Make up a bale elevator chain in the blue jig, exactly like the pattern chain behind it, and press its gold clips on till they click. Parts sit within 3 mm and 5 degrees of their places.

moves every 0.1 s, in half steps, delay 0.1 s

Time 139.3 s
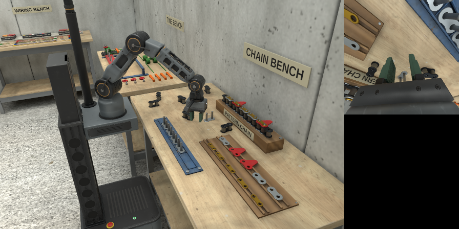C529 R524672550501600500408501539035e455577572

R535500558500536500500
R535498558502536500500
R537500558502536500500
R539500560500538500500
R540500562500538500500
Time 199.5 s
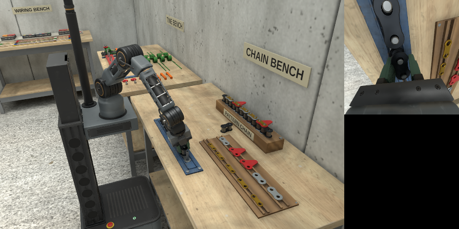C529 R505685505521596518591474532032e448586545

hold
R500500500
hold
R500502500500500500517
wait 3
R500500500
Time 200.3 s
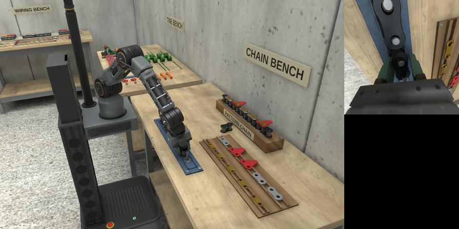C529 R505686505521596518591474532043e448586544

hold
R500496500500500500514
R500482500
R500464500
R500444500
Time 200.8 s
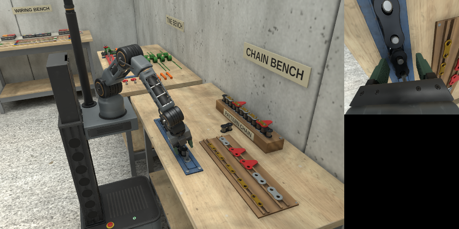C529 R505683505521596518591474532063e448586545

R502432502
R516440514496492500500
R532458528494484501500
R547476539492474499500
R549490540490468499500
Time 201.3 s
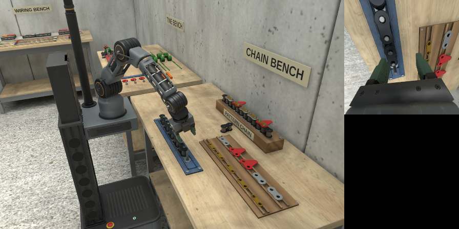C529 R509669509520597517588475540063e446580551

R549498540490464497500
R545500539492464497500
R545500537492464499500
R543500535490464499497
R543500535490464499500
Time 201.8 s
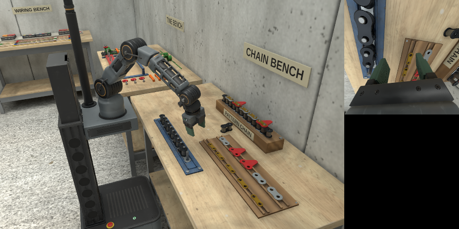C529 R522668519516598514569479569063e452581556

R541500535492464499500
R540502533492464499500
R540500533492464499494
R540500533492464501500
R540500533492464501500
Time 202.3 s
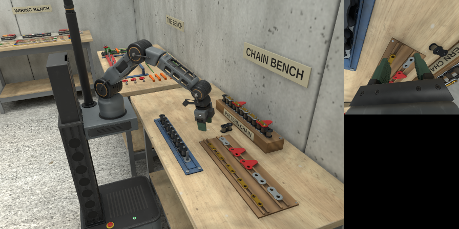C529 R533669529512599510542485590057e458585560

R541500535492462501500
R541500535492464499497
R540500533492464501500
R542500533494464501500
R543502535494464503500
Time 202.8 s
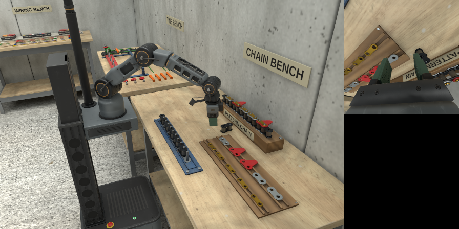C529 R544668538508599506509493599054e465590564

R543500535494464503500
R545500537494464501500
R547500539494464501500
R547504541494464503500
R549510540495464505500
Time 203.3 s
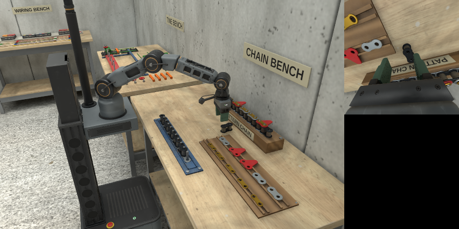C529 R556669548505600503475499597054e473600569

R547524537496472502500
R540536531498482500500
R525538521498490500500
R511532509
R504518502
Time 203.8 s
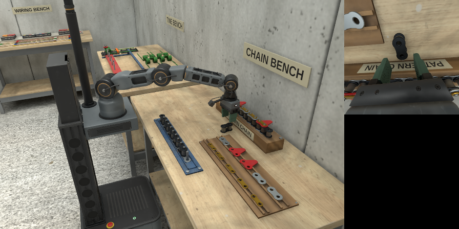C529 R566675556502600500457501590054e482619573

R500506500
hold
hold
R491518493502498500491
R481536490502496500500
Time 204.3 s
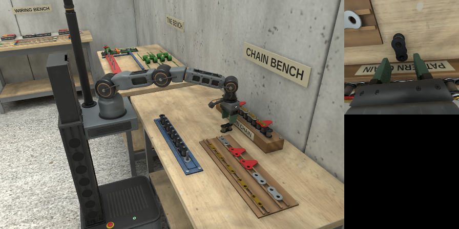C529 R566678556503600500457501590054e482620573

R485546492
R494548499500498500500
R500540500
R500526500
R500510500
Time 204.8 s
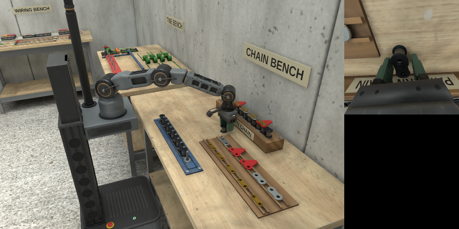C529 R563689555502600501455500589045e482619572

hold
R500500500
R500500500500500500477
hold
hold
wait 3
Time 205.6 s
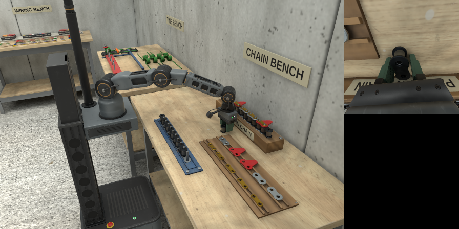C529 R564690555502600501455500589033e482620572

R500496500
R500478500
R500452500500498500500
R495426495500490500500
R488412485500478500500
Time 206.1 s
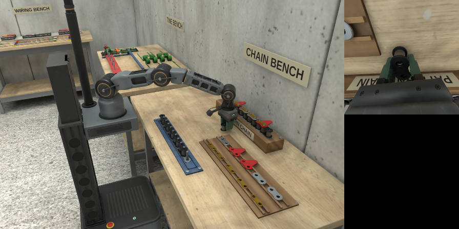C529 R564686555502600501454500589032e481618572

R474428467500470500500
R460456448500466500500
R452480439500466500500
R452490437498464500500
R452498439498464500500
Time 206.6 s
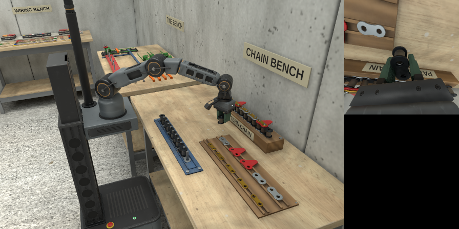C529 R556671545502600502433501574032e475604568

R455500441500464500500
R455498441500464500500
R455498445500466500500
R455498445500466500500
R457498443500464502500
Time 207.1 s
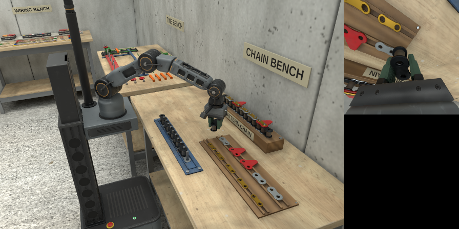C529 R543671529502600501412501547032e468596561

R457498445498464502500
R457498445498464500500
R455496443500464500500
R455498443500464500500
R455500441500464500500
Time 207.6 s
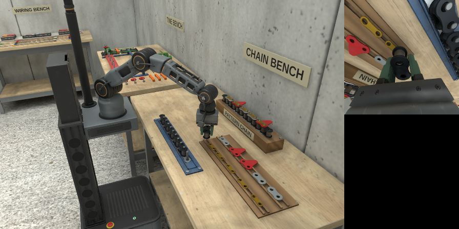C529 R531671513501600501401501516032e463593554

R452498439500464500500
R450498438500464500500
R450498438500466500500
R450500438500468500500
R455504441500472500500
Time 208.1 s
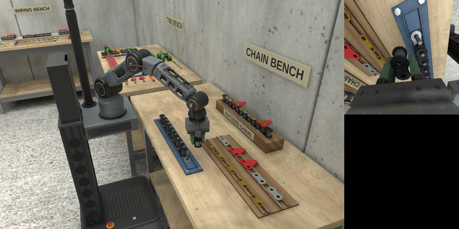C529 R519671497501600501402501482032e457592547

R464510454500480500500
R476514469500490500500
R488508485498496500500
hold
hold
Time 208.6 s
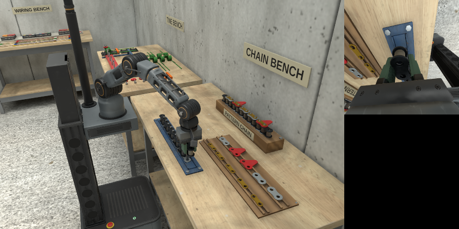C529 R510674486500600501406501467032e454594542

hold
R500504502
R500508502
R500512500
R500512500
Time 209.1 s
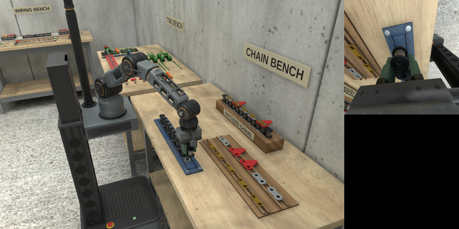C529 R510674486500600501406500467032e454594542

R500512500
R500510502
R500508500
hold
R500498500
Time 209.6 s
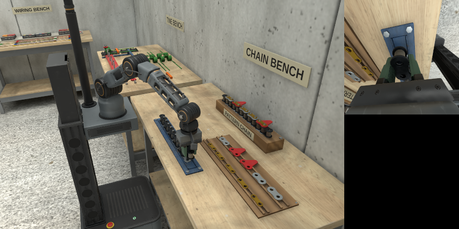C529 R510678486500600501406500467032e455596541

hold
R500500500
R500514500
R500530500
R500536500
R500532500
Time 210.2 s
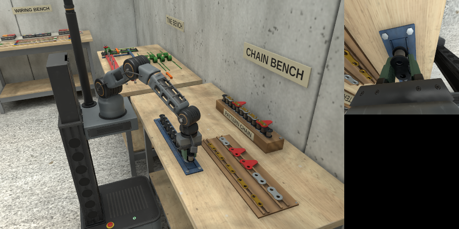C529 R510682486500600501406500467032e455597540

R500526500
R500518500
R500508500
R500502500
hold
hold
R500498500
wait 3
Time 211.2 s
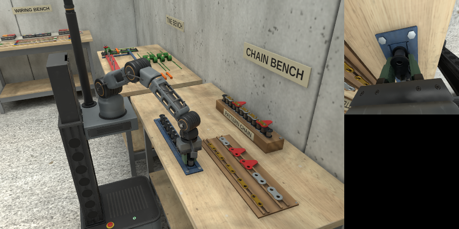C529 R510687486500600501406500467032e456600539

R500500500500500500510
R500500500500500500507
hold
hold
R500494500500500500511
R500482500
